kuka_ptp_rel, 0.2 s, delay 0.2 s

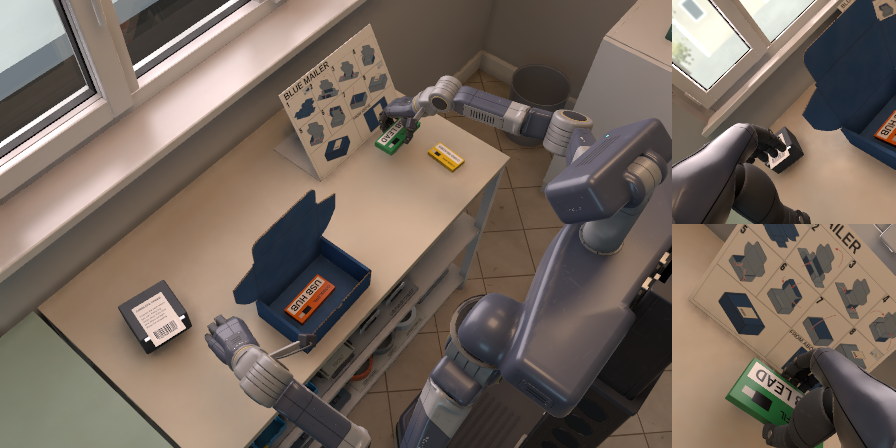R joints 47 65 -79 59 58 -49 8, 656 -326 69, 0 0 -100, 100 8 0, 52, tips 16 13 124, 21 80 125, 4 80 125, -12 79 121, -27 76 109. L joints 87 51 -53 99 71 -79 -25, 462 430 223, 20 -5 -98, -94 25 -21, 79, tips 15 0 125, 21 -94 126, 4 -94 125, -13 -95 122, -28 -95 107. Torso joints 540. Base. Camera -34 722 1458, 37 -43 -83, -75 -66 1

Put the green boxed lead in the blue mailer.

R: PTP_REL {A1 2.56, A2 1.49, A3 0.35, A4 4.84, A5 0.30, A6 -3.10, A7 1.77}
R: GRIP(36.9)
L: PTP_REL {A1 -0.05, A2 0.06, A3 0.02, A4 -0.06, A5 0.02, A6 0.00, A7 0.02}
L: GRIP(79.1)
